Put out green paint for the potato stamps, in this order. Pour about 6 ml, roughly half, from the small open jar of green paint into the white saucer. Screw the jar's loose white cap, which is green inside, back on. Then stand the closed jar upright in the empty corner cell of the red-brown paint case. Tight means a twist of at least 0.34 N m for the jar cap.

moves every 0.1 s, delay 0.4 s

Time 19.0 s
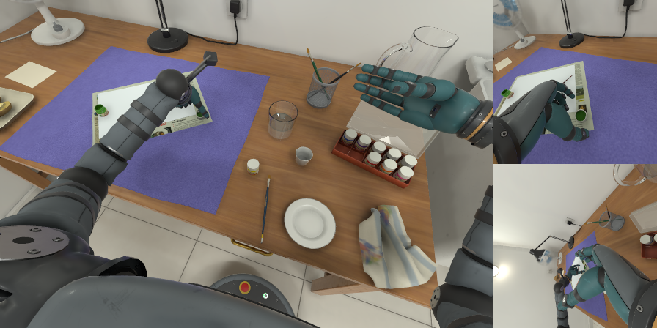C558 R554559325403484518509543590096t515488623i521606624m504606625r487607622l472604602e579598244 L462620374528594520559500419048t515496624i515411625m506456574r490460566l479461559e425590290

L500508499t500497500i500504500m500500501
L500506499t500497500l500500501
L500504499t500496500
L500502499t500497500i500503500m500500499r500500499
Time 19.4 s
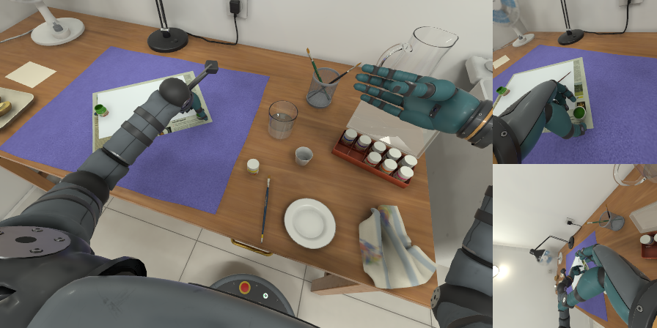C558 R554559325403484518509543590096t515488623i521606624m504606625r487607622l472604602e579598244 L462625374528594520559500419033t515486624i515421625m506456574r490460565l478461559e426591289

Lt500495500i500506500m500500497r500500497l500500497
L500500498t500499500i500501500m501500500r499500500l501500500
Lt500495499i500504499m500500499r500500499l500500499
L500499499t500499500i500501500m500500502r500500502l500500501
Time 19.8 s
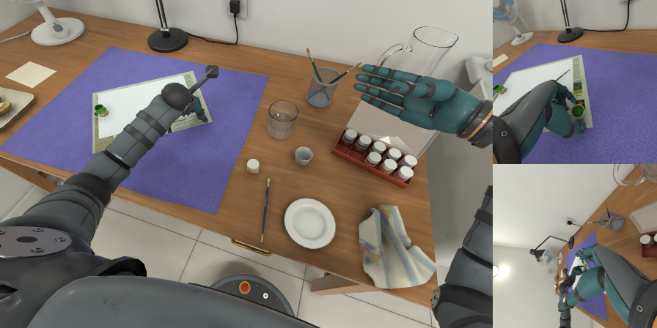C558 R554559325403484518509543590096t515488623i521606624m504606625r487607622l472604602e579598244 L462628374528594520559500419028t515483624i515424625m506456575r490459566l479461560e426592288

Lt500496500i500503500r500500501
Li500503501m500500501
Lt500496500i500504500
Lt500496500i500504500
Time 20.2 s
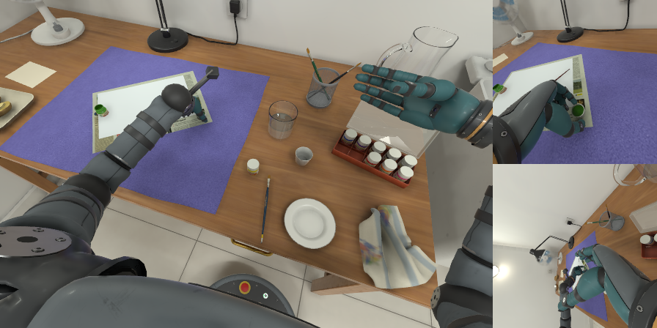C558 R554559325403484518509543590096t515488623i521606624m504606625r487607622l472604602e579598244 L462628374528594520559500419021t515479624i515429625m506456573r490459565l479461559e426592288

Lt500499500i500502500
Lt500496499i500506499m500500498r500500499l500500499
Lm500500497r500500497l501500497
Lt500494499i500507499m500500497
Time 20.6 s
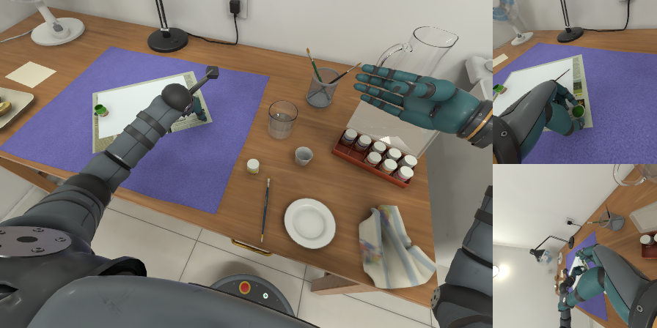C558 R554559325403484518509543590096t515488623i521606624m504606625r487607622l472604602e579598244 L462628374528594520559500419017t515476624i515431626m506457574r490460566l478461559e426592288

Lm500500497r500500497l501499497
Lm500500497r500500497
Lm500500497l500499498
L500499499m500500497r500499498
L500497499
L500495499
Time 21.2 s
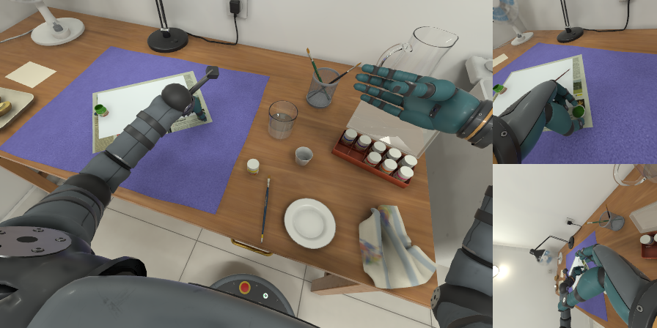C558 R554559325403484518509543590096t515488623i521606624m504606625r487607622l472604602e579598244 L462628374528594520559500419016t515476624i515433626m506456570r490460563l479461556e426592288

L500491499
L500487499
L500486499
L500488499
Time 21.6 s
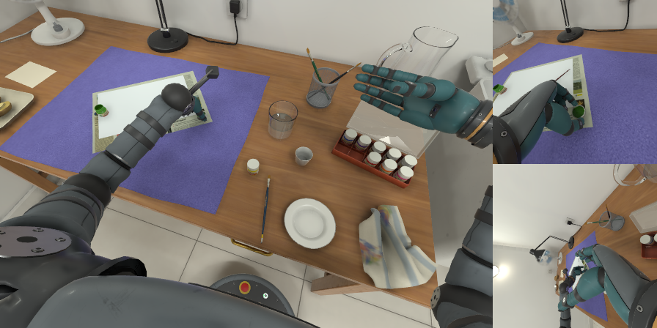C558 R554559325403484518509543590096t515488623i521606624m504606625r487607622l472604602e579598244 L462628374528594520559500419016t515476624i515433626m507456567r490459560l479460554e426592288

L500491499
L500494499
hold
hold
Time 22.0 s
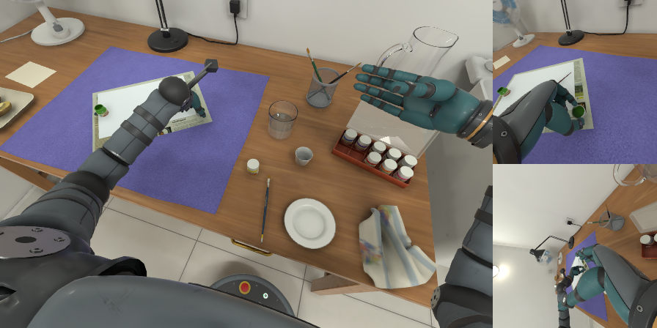C558 R554559325403484518509543590096t515488623i521606624m504606625r487607622l472604602e579598244 L462623374528594520559500419016t515476624i515433626m507456566r490459560l479459554e426591289

hold
hold
Ri501500500r500492501l500499501
Ri502500500m501500500r500462496l502480507
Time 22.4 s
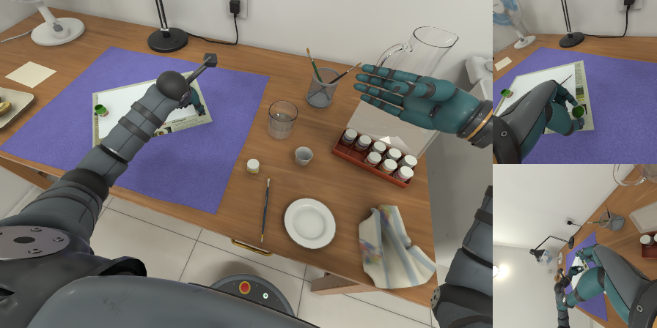C558 R554559325403484518509543590096t515488623i521606624m504606625r487607622l472604602e579598244 L462620374528594520559500419016t515476624i515433626m507456566r490459560l479459554e426591290

Rm502500500r502438471l505448498
Rm502500500r503449450l507439471
Ri501500500r503477452l505461452
Rl502488465
Rr500500492l500501484
Rr500500498l501500497
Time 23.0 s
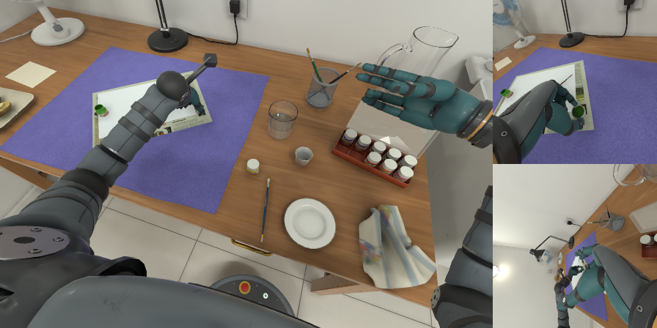C558 R554559325403484518509543590096t515488623i523605624m505606625r488551604l475563606e579598244 L462621374528594520559500419016t515476624i515433626m507456566r490459560l479459554e426591290

R499499499499499501500t500505501i500491501m500494500l500501497
R498498498497499503500t500511501i500486501m500489500
R495497498494497507500t500511501i500487500m500488500
R492497497491496511500t500512500i500489500m500488500
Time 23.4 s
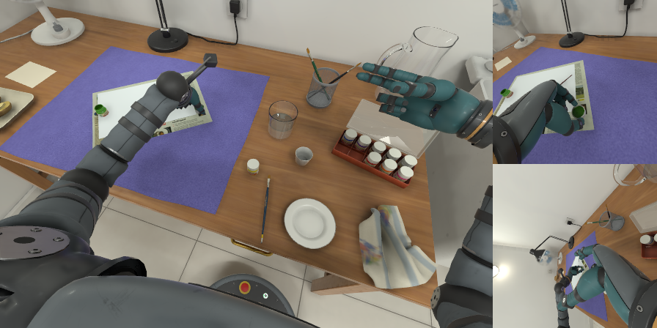C558 R554559325403484518509543590096t515488623i524605624m506606625r490540567l479538562e579598244 L462621374528594520559500419016t515476624i515433626m507456566r490459560l479459554e426591290

R491496497489495513500t500512500i500489500m500488500
R491495497488494513500t500512500i500495500m500488500
R491495496488494513500t500505500i500495500m500495500
R491495496488495513500t500504500m500496500
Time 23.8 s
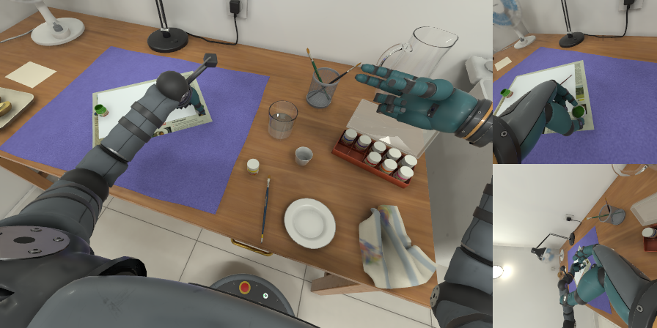C558 R552558325404477516502550587078t515499624i524590625m506594625r490540566l478539560e579598244 L462621374528594520559500419016t515476624i515433626m507456566r490459560l479459554e426591290

R491496496488495513500t500503500 Lt499494499i502506498r500499499l500500499
R491496496488494513500t500513499i500494500m500493499r500500498l501500498
R491497497488494512500t500501500i500499500m500499500r499500500l501500500
R492497497487494511500i500502500r500500501e493501505
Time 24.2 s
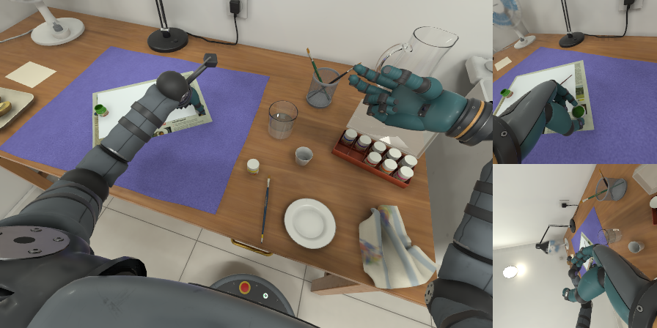C558 R548556324409461514484564576056t515511624i524581625m506582625r490540566l478539560e578598246 L462621374528594520559500419016t515476624i515433626m507456566r490459560l479459554e426591290

R493497497487494511500i500503500r500500501l500500501
R494498498487495511500
R494499497486495511500
R495499497486494511500
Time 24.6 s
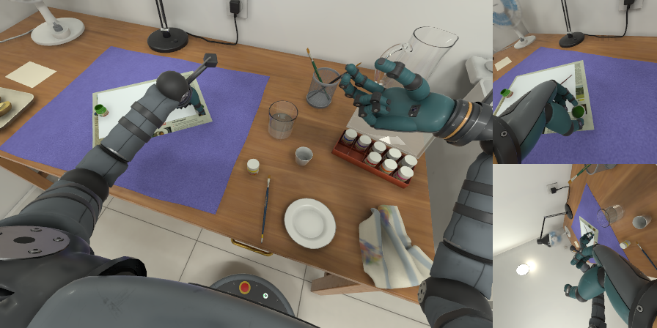C558 R544554323417447515465572560046t515517624i524578625m506578625r490540565l479539559e576599246 L462621374528594520559500419016t513476624i516433625m507456566r490458559l478460553e426591290

R495499498486494511500 Lt502494499i500505499
R495499498486494510500
R495500497486494510500
R495500497486494510500
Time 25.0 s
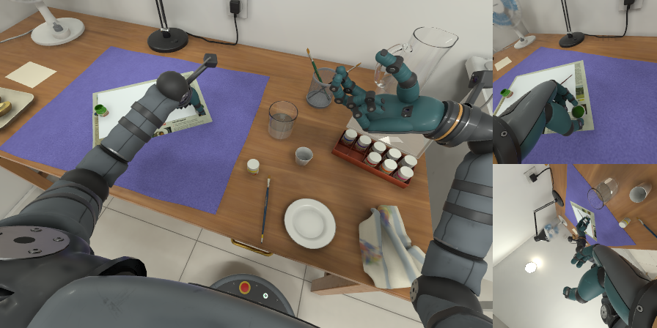C558 R542553323426437521448575541051t515513624i524580625m506580625r490540566l479539560e574600247 L462621374528594520559500419016t513476624i516433625m507456566r490458559l478460553e426591290

R495500498485494510500
R495500498485494510500
R496500497486494509500
R496501497486494509500
